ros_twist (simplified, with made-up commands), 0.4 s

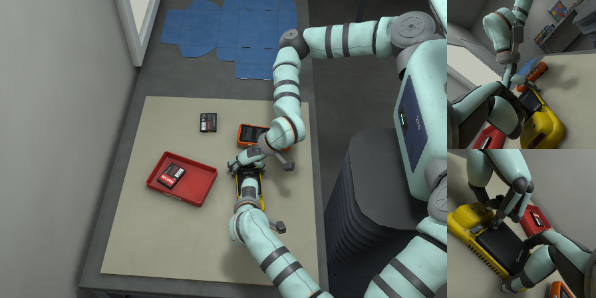R 466 -7 23, 0 -1 -100, 100 9 0, 68, tips 12 -1 105, 17 79 106, 4 80 105. L 458 69 47, 3 -39 -92, -7 92 -39, 0, tips 18 -37 67, 15 -40 105, 5 -37 63. Base. Camera 465 593 981, 7 -58 -81, -100 -7 -3

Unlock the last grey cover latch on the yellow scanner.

right_twist: {linear: {x: 0.000, y: 0.000, z: 0.000}, angular: {x: 0.00, y: 0.00, z: 0.00}}
right_gripper: {position: 0.053}
right_thumb: {thumb_x: 0.000, thumb_y: 0.000, thumb_z: 0.000}
right_index: {index_x: 0.000, index_y: 0.000, index_z: 0.000}
right_middle: {middle_x: 0.000, middle_y: 0.000, middle_z: 0.000}
left_twist: {linear: {x: 0.053, y: 0.001, z: 0.001}, angular: {x: 0.00, y: 0.00, z: 0.00}}
left_gripper: {position: 0.000}
left_thumb: {thumb_x: 0.000, thumb_y: 0.000, thumb_z: 0.000}
left_index: {index_x: 0.000, index_y: 0.000, index_z: 0.000}
left_middle: {middle_x: 0.000, middle_y: 0.000, middle_z: 0.000}
cmd_vel: {linear: {x: 0.000, y: 0.000}, angular: {z: 0.000}}
